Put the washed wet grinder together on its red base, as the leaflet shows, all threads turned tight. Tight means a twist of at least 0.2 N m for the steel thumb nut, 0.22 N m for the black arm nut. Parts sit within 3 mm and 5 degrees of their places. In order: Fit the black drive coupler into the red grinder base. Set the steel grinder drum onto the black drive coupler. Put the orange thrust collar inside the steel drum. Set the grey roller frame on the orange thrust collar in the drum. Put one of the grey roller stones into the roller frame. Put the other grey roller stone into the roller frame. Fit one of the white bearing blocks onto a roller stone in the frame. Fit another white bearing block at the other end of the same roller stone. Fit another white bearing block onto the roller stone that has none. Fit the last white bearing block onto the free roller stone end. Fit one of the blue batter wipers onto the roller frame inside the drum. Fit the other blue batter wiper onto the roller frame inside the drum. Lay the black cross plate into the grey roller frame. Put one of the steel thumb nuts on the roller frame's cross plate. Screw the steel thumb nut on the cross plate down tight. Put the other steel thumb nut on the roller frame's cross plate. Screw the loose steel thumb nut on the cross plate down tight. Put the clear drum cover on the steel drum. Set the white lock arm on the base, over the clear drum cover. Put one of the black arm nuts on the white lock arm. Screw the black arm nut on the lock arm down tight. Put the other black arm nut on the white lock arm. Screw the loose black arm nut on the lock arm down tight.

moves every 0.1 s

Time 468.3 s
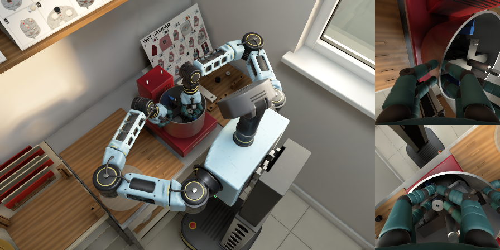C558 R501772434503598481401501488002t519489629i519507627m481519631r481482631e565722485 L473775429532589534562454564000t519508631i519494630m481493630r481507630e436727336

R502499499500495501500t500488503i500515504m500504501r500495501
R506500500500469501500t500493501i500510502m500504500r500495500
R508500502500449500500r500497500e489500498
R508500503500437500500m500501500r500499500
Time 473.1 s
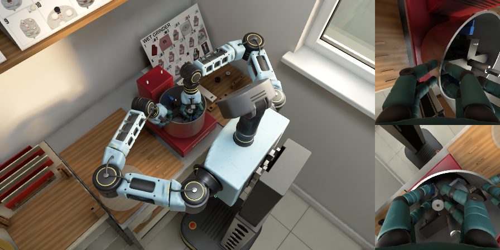C558 R501772434502598481401500489021t519480631i519518630m481521631r481480631e565722485 L473775429532589534562454564000t519508631i519494630m481493630r481507630e435726336

R506500501500460500500i500505501
R507500502500445500500m500501500r500499500e486500497
R508500503500438500500
R507499505500436500500
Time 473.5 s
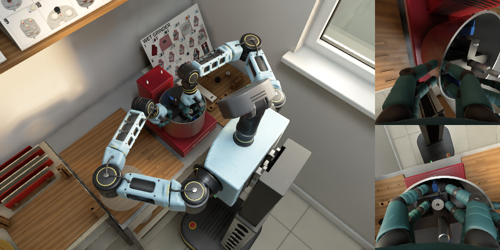C558 R503773435511598484421500439029t519477631i519523631m481523631r481477631e562722485 L473775429532589534562454564000t519508631i519494630m481493630r481507630e435726336

R506499506501436500500
R505499506501441500500t500504500i500495500m500496500r500505500
R503500505501452500500e491499498
R502500503500471500500t500504500i500495500m500496500
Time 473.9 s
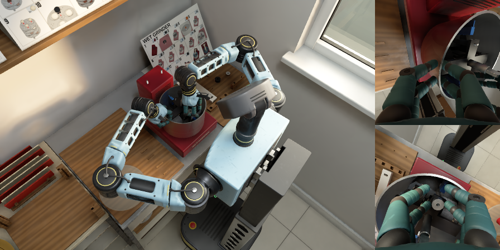C558 R505772438518598496479500402023t519480631i519520631m481521631r481480631e558723484 L473775429532589534562454564000t519508631i519494630m481493630r481507630e435726336

R502500500500494500500t500504500i500495500m500501500r500499500
R501499497500519500500t500504500r500499500
R500499494500540500500t500502500i500497499m500495499r500505499
R498499493500555500500t500508497i500487495m500483495r500517495
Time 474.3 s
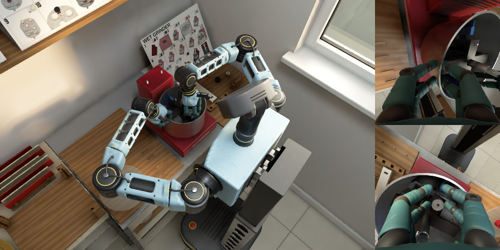C558 R505772437518598494469500405015t519484631i519515631m481521631r481480631e558723484 L473775429532589534562454564000t519508631i519494630m481493630r481507630e435726336

R497500493500562500500t500515493i500477488m500473489r500527488e511497502
R496500493500564500500t500516492i500475487m500471486r500529485
R494499494500565500500t500508496i500486492m500474488r500526487
R494499496499559500500t500505497i500491495m500476489r500523489
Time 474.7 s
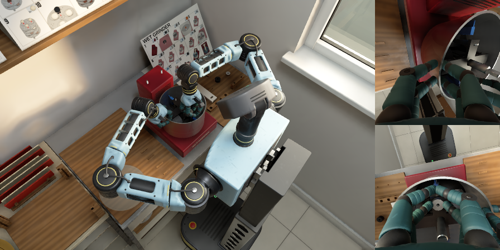C558 R503773435510598484413500450000t519492627i519503626m481518631r481484631e562722485 L473775429532589534562454564000t519508631i519494630m481493630r481507630e435727336

R495499498499548500500t500497501i500503500m500487495r500512495
R497500499500533500500t500488503i500516504m500500499r500499499
R499500499500518500500t500485503i500520505m500505500r500494500
Rt500488503r500493501
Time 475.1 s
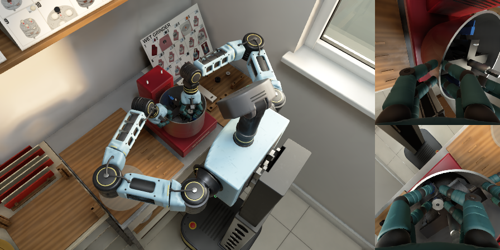C558 R501773434502598481400501494016t519482630i519514629m481520630r481481630e565722485 L473775429532589534562454564000t519508631i519494630m481493630r481507630e436727336

Rm500504501r500494501
Rt500499501m500502501r500498501
Ri500501500
R502499499500499500500r500501500
R503500499500493500500m500499500
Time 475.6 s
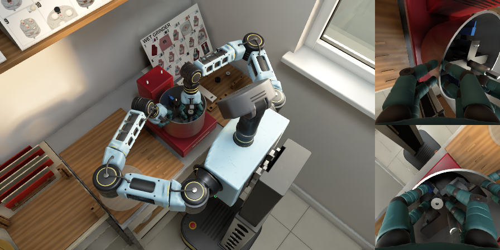C558 R501773434501598481400500496030t519477631i519523631m481524631r481477632e565722485 L473775429532589534562454564000t519508631i519494630m481493630r481507630e436727336

R505501498500483500500e496498499
R507502499500466500500
R508501500500451501500
R508500502500441500500
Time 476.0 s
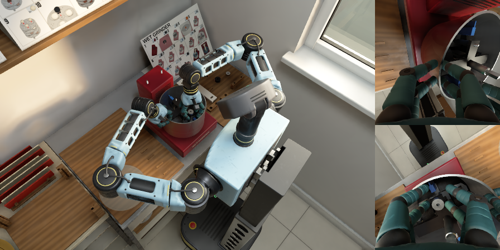C558 R503773434506598482404500471029t519477631i519523631m481523631r481477631e564722485 L473775429532589534562454564000t519508631i519494630m481493630r481507630e436727336

R508499504500437500500e485502497
R507500506500436500500e485499496
R506500506500437500500t500506500i500496501m500494500r500506500
R504500505501446500500
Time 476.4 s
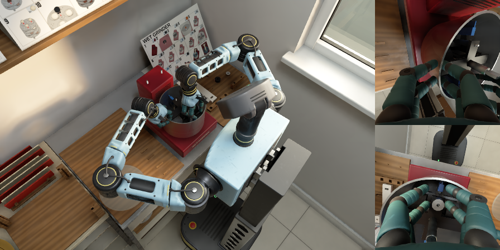C558 R505773436517598491457499410027t519478631i519522631m481522631r481478631e559723484 L473775429532589534562454564000t519508631i519494630m481493630r481507630e436727336

R503499504501460500500t500506500i500496501m500494500r500506500
R502499502501483500500t500504500i500494500m500499500r500501500
R501499499500505500500t500503499i500495498m500494498r500506498
R500500495500530500500t500506497i500490496m500488495r500513495
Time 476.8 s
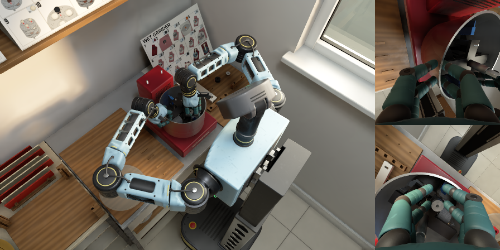C558 R506773438519598498487500401016t519485631i519517631m481519632r481480632e558723483 L473775429532589534562454564000t519508631i519494630m481493630r481507630e435727336

R499500493500549500500t500509496i500486494m500482493r500518493
R497500492500560500500t500507497i500489496m500484494e511498503
R496499493500564500500t500505498i500492496m500483493r500517493e513496503
R494500495500565500500t500501499i500498499m500484494r500515494e514495503
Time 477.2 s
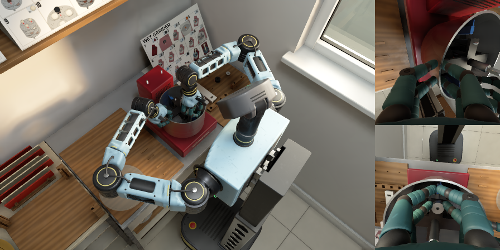C558 R504773435514598487431500428000t519492628i519506627m481517631r481484631e561723484 L473775429532589534562454564000t519508631i519494630m481493630r481507630e436726336

R494500496500563500500t500498501i500502501m500488496r500511496
R494501499500554500500t500495502i500506502m500494498r500506498
R495501500499542500500t500490502i500512503m500502500r500497500
R497501501499526501500t500488502i500515503m500507501r500492501 Li499527482m499526484r499470478
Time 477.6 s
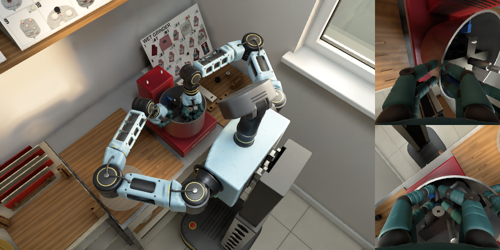C558 R502773433504598481401501485007t519487629i519511628m481516630r481486630e564722485 L473775429532589534562454564000t519508631i519494630m481493630r481507630e436726337

R499500501t500490502i500512503m500507501r500491502
Rm500506501r500493501
R501499499500501500500m500504501r500497501
Rm500501500r500499500
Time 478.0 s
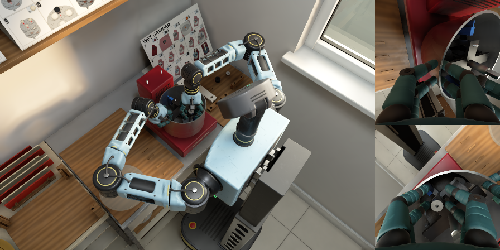C558 R501773434501598481400500496027t519478631i519522631m481523631r481477631e566722485 L473775429532589534562454564000t519508631i519494630m481493630r481507630e435726336

Rt500498500
R503498500502492500500t500499500m500499500r500501500
R505494500505478501500m500499500
R508492501507463502500t500502499i500496499m500496499r500504499
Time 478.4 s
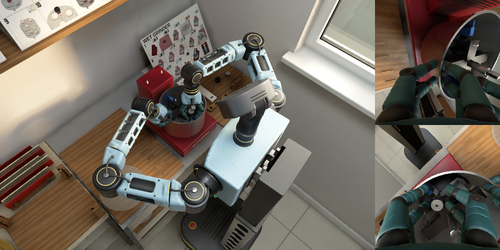C558 R502773434502598482400500492028t519478631i519522631m481523631r481477631e565722485 L473775429532589534562454564000t519508631i519494630m481493630r481507630e435726336

R508491502507453503500t500507498i500490497m500491497r500509497e492495498
R508493503506447503500t500512496i500481493m500482493r500518493e495495499
R508495504504445503500t500502501i500499501m500498501r500501501e497497499
R507497504503446502500i500502502m500502502r500498502e496501499
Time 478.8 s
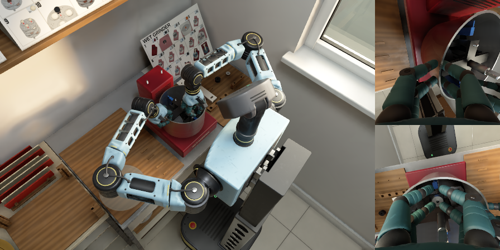C558 R505770435506600492425499434007t519486629i519510628m481511628r481489628e563720485 L473775429532589534562454564000t519508631i519494630m481493630r481507630e436726336

R506499504502451500500t500504499i500495499m500495499r500506499e497501500
R504500503501463500500t500501500i500499500m500499500r500501500
R503501502500478499500t500508497i500488495m500488495r500512495
R502500500500491500500t500500501i500500501m500500501r500500501
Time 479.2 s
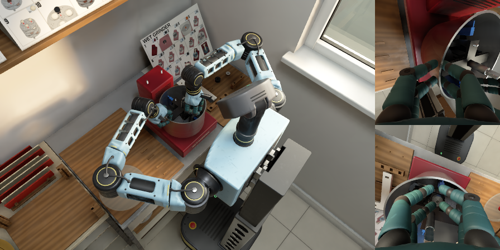C558 R506770437508600497463500407005t519487629i519509628m481510628r481491628e563721485 L473775429532589534562454564000t519508631i519494630m481493630r481507630e436726336

Rt500506498i500491497m500491497r500509497
Rt500498501i500502502m500502502r500498502
Rt500497502i500508503m500506503r500493503
Rm500507503
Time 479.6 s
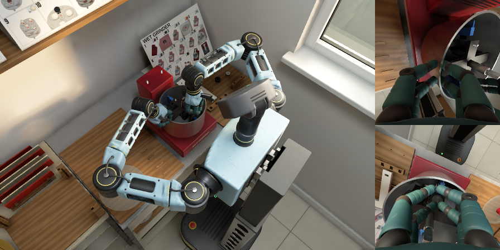C558 R506770437508600497465500406003t519488630i519508629m481509629r481491629e563721485 L473775429532589534562454564000t519508631i519494630m481493630r481507630e435726336

hold
hold
R501502499
R501503499
